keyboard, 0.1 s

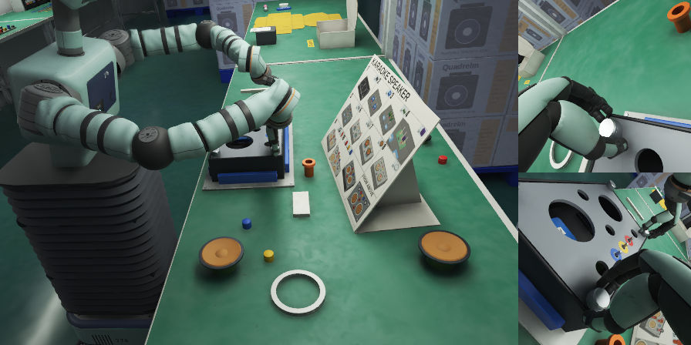R -8 517 906, -1 100 0, -8 0 100, 32, tips 13 17 104, 17 62 105, 4 62 105. L 14 516 1185, 0 100 -1, -67 -1 -74, 32, tips 13 -17 105, 18 -63 106, 3 -61 105. Base. Camera 612, -5 54 84, 100 9 0

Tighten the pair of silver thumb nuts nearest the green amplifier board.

R> d1 r1 w1 q10 L> r1 s1 x1
